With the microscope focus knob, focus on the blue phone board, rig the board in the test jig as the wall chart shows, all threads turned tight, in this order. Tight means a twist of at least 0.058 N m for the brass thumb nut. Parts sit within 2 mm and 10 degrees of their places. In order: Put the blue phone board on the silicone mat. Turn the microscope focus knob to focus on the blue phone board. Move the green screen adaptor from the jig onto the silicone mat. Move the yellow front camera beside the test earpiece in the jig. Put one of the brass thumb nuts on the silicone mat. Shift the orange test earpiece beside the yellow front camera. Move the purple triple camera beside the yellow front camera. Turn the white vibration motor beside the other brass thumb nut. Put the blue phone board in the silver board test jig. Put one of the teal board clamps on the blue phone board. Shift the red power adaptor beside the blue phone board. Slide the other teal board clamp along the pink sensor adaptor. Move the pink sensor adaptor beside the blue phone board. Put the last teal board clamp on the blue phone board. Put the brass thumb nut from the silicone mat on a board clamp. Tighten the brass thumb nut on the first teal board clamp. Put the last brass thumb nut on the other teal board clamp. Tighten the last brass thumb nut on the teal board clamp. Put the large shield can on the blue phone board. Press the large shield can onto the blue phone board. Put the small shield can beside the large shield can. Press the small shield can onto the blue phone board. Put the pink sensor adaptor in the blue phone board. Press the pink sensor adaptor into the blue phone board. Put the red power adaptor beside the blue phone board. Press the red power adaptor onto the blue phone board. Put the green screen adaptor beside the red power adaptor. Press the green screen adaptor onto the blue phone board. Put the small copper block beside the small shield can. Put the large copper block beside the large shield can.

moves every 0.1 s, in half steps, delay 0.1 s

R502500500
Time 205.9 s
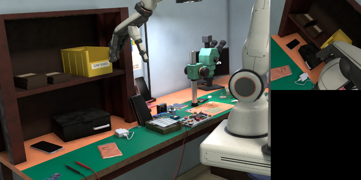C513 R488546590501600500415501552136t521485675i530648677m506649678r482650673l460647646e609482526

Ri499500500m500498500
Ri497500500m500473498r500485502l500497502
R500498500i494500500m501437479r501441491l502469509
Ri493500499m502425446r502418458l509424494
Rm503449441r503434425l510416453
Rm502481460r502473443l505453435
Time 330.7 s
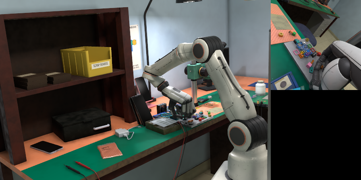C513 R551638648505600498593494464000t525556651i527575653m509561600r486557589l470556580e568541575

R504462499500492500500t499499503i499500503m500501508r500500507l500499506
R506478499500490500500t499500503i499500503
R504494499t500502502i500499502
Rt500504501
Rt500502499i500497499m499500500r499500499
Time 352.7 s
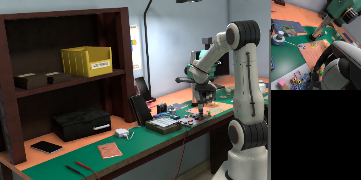C513 R578635669504600503531496595000t524550655i526580657m509564589r485561579l468559572e592527543

Rt499495500i500505500m500499504r500499503l501499503
Rt496496500i503504500m500499504r500499503
Rt492499500i508501500m500500503r500500503l501500502
Rt489504500i510496500m500500503l501500502
Rt490506500i509494500r500500502
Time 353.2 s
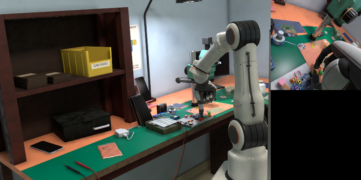C513 R578635669504600503531496595006t520547655i530584657m509563594r485560584l469558575e592527543

Rt495506500i504494500m500500502r500499502l500499502
Rt501506499i499495499
Rt505506499i496494498m500500501
Rt505504500i496496499m500500501r500500501
Rm500500501
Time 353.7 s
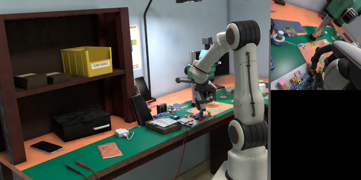C513 R578635669504600503531496595000t512555655i537576657m509563597r486559586l468557578e592527543

Rt505502499i496497498m500500501l501500501
Rt506502499i496497498r500500501
Rt507501498i495498497
Rt507502498i495497497
Rt507502498i495497497m500500501
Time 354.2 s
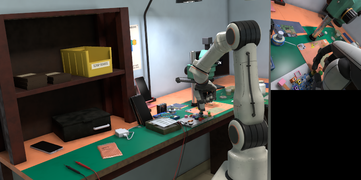C513 R578634669504600503531496595000t517553656i532579659m509563598r486560587l469557579e592527543

Rt507503499i496497498
Rt507503498
Rt504499500i499500500
Rt502497500i499503500
Rt501495500i499505500
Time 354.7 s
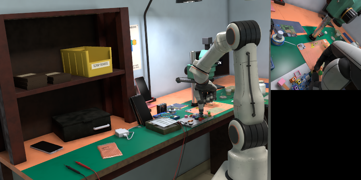C513 R579634669504600503532496595000t524551656i526580658m509563599r486560588l469557579e592527543

Rt499496500i501504500
Rt494499500i506501500
Rt489503500i510497500
Rt488506500i511495500
Rt492506499i507494499
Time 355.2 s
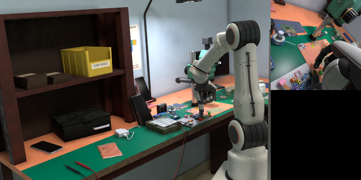C513 R578635669504600503531496595005t518547656i532583658m509563599r486560588l469557579e592527543

Rt498506499i501495499
Rt503506499i497494499
Rt505506499i495494499
Rt505503500i497497499
Rt505502499i497497498
